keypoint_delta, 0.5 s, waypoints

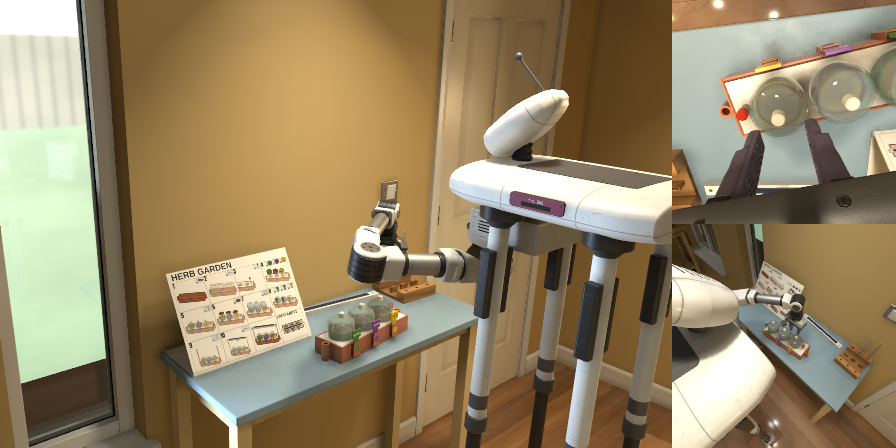R 167 701 1830, -3 100 3, -67 0 -74, 40. Base. Camera 900, 1 28 96, 100 -3 0

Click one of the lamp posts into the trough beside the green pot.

R548455678487498511487498511 B500500500
